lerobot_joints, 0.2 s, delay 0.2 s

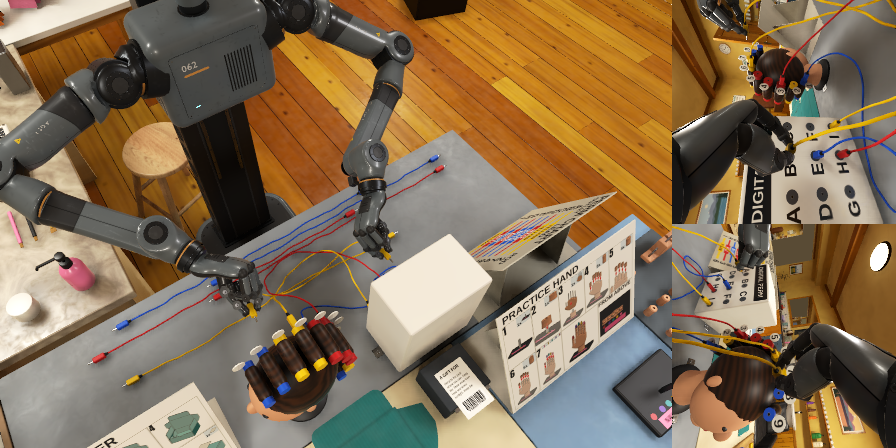R joints 28 84 -48 120 1 -15 33, 613 -211 295, 74 -8 -66, 38 87 33, 0, tips 14 35 122, 24 56 125, 6 45 63, -14 43 56. L joints 28 57 -54 114 1 -30 11, 616 120 193, 72 14 -67, -36 91 -19, 0, tips 14 -35 123, 24 -56 125, 6 -45 64, -14 -43 56. Torso joints 711. Camera 1031 -275 1196, -45 29 -84, 56 83 -1
{"right_j1.pos": 27.9, "right_j2.pos": 83.7, "right_j3.pos": -47.8, "right_j4.pos": 120.4, "right_j5.pos": 1.2, "right_j6.pos": -14.6, "right_j7.pos": 33.3, "right_grip.pos": 0, "right_thumb_x.pos": 14.3, "right_thumb_y.pos": 35.1, "right_thumb_z.pos": 122.4, "right_index_x.pos": 24.3, "right_index_y.pos": 56.0, "right_index_z.pos": 124.6, "right_middle_x.pos": 5.6, "right_middle_y.pos": 44.8, "right_middle_z.pos": 63.2, "right_ring_x.pos": -13.6, "right_ring_y.pos": 42.8, "right_ring_z.pos": 56.2, "left_j1.pos": 28.1, "left_j2.pos": 57.5, "left_j3.pos": -54.3, "left_j4.pos": 113.5, "left_j5.pos": 0.9, "left_j6.pos": -30.5, "left_j7.pos": 11.0, "left_grip.pos": 0, "left_thumb_x.pos": 14.4, "left_thumb_y.pos": -35.3, "left_thumb_z.pos": 122.8, "left_index_x.pos": 24.3, "left_index_y.pos": -56.3, "left_index_z.pos": 124.5, "left_middle_x.pos": 5.6, "left_middle_y.pos": -44.7, "left_middle_z.pos": 63.7, "left_ring_x.pos": -13.5, "left_ring_y.pos": -42.6, "left_ring_z.pos": 56.5, "t1.pos": 710.8}

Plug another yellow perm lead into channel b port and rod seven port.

{"right_j1.pos": 41.0, "right_j2.pos": 81.6, "right_j3.pos": -59.6, "right_j4.pos": 113.0, "right_j5.pos": 12.0, "right_j6.pos": -4.8, "right_j7.pos": 23.3, "right_grip.pos": 0, "right_thumb_x.pos": 21.2, "right_thumb_y.pos": 55.1, "right_thumb_z.pos": 114.5, "right_index_x.pos": 22.3, "right_index_y.pos": 34.6, "right_index_z.pos": 114.0, "right_middle_x.pos": 5.6, "right_middle_y.pos": 44.8, "right_middle_z.pos": 63.6, "right_ring_x.pos": -13.4, "right_ring_y.pos": 42.4, "right_ring_z.pos": 56.3, "left_j1.pos": 33.0, "left_j2.pos": 58.8, "left_j3.pos": -58.0, "left_j4.pos": 107.4, "left_j5.pos": 7.3, "left_j6.pos": -21.1, "left_j7.pos": 7.3, "left_grip.pos": 0, "left_thumb_x.pos": 21.7, "left_thumb_y.pos": -56.5, "left_thumb_z.pos": 114.7, "left_index_x.pos": 22.3, "left_index_y.pos": -34.6, "left_index_z.pos": 113.9, "left_middle_x.pos": 5.6, "left_middle_y.pos": -44.2, "left_middle_z.pos": 64.0, "left_ring_x.pos": -13.4, "left_ring_y.pos": -42.6, "left_ring_z.pos": 56.4, "t1.pos": 710.6}
